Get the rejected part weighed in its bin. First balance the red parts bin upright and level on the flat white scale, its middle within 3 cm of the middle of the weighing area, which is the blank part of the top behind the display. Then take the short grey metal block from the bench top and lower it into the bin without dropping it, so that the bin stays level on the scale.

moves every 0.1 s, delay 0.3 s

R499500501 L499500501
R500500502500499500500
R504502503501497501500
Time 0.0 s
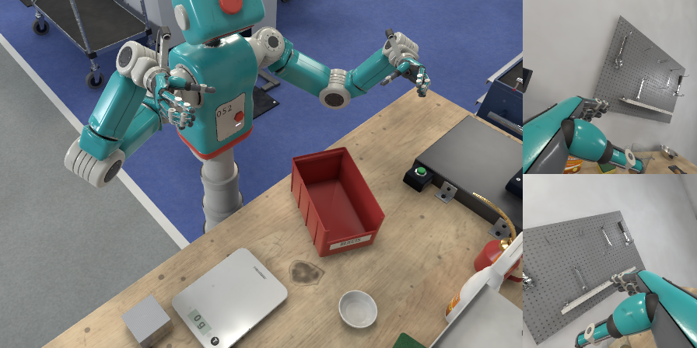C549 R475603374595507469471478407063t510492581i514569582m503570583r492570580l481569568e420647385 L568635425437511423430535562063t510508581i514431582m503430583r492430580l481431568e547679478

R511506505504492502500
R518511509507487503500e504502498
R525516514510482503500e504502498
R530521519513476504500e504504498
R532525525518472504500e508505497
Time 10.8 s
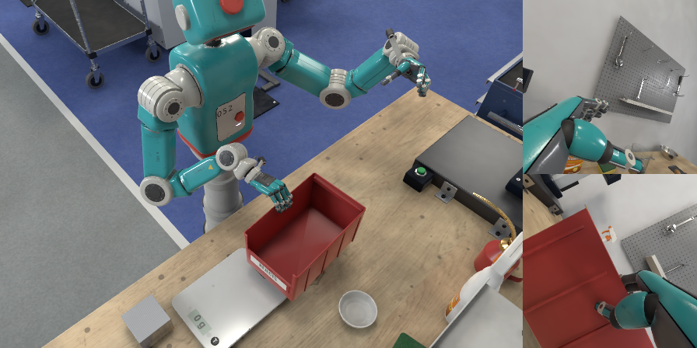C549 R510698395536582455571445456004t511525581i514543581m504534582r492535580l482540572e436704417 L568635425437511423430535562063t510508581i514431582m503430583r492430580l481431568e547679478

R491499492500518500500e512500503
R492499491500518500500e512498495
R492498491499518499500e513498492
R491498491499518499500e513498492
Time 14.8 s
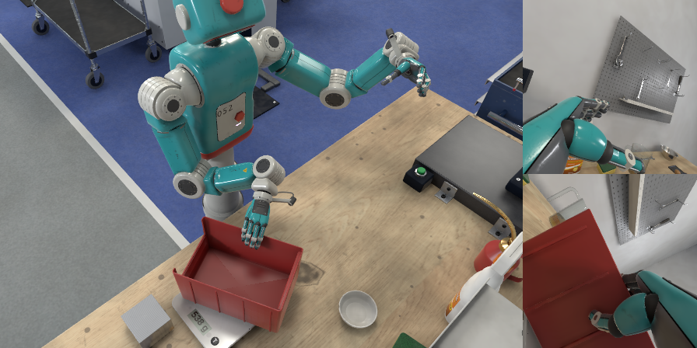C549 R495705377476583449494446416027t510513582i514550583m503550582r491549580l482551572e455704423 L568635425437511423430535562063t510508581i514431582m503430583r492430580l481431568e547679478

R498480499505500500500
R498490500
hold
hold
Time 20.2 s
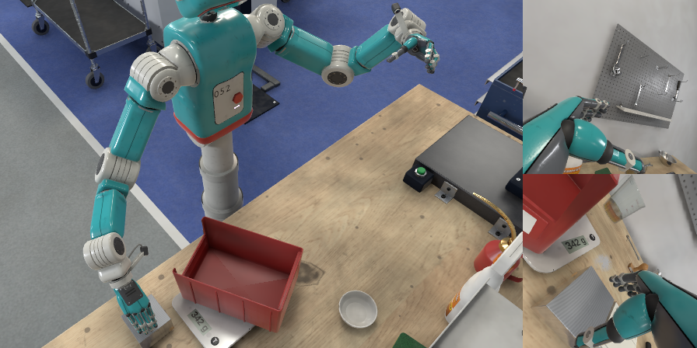C549 R437715340495600493568498427063t510490581i514571582m503571582r491571580l482568568e418678407 L568621425437511423430535562063t510508581i514431582m503430583r492430580l481431568e547664482

Ri500505494r500508493
hold
Ri500501499
R499502501t500501501i500500501m500499500r500499501l500499501
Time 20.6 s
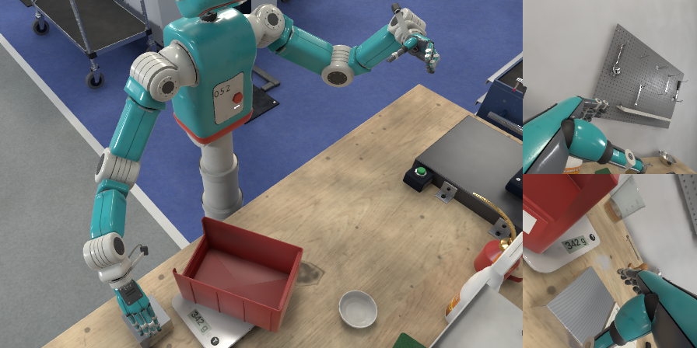C549 R437715340495600493568498427063t510476571i514586572m503587572r491585571l480579559e418678407 L568621425437511423430535562063t510508581i514431582m503430583r492430580l481431568e547664482

R499511503t500509507i500495504m500496502
R499517504t500503503i500498501m500499501
R499517504t500499499m500499501
R499513503t500496497
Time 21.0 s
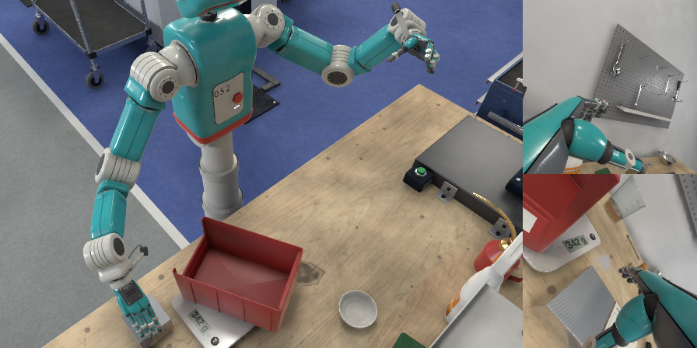C549 R436715340495600493568498427063t510476570i514587570m503588571r491588568l480583555e418678407 L568621425437511423430535562063t510508581i514431582m503430583r492430580l481431568e547664482

R499510502
R499507502
R499503502
hold
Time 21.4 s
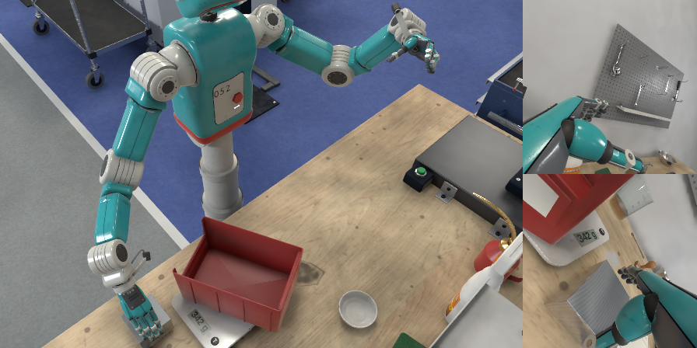C549 R436723341495600493568498427063t510477571i514585571m503586572r491586570l480582556e420680407 L568621425437511423430535562063t510508581i514431582m503430583r492430580l481431568e547664482

hold
Rt500503504i500496504m500495504r500495504l501498503
Rt500504504i500496503
Rt500504503i500495503m500495503r500495504l501497503
Ri500499500m500495503r500495503l501496504
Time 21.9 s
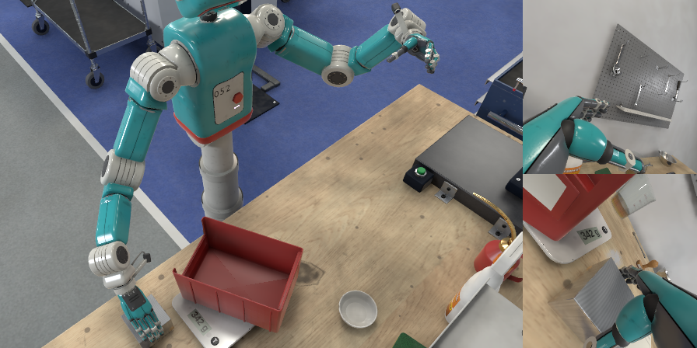C549 R436724342495600493568498427063t510477571i514585571m503586572r491586570l480582556e420680407 L568621425437511423430535562063t510508581i514431582m503430583r492430580l481431568e547664482

Ri500501500m500495504r500495503l501496504
Rt500502501m500496503r500495503l501496504
Rt500503502i500501500m500501500r500501500l500496504
Rt500503502m500501498r500501499l500496503
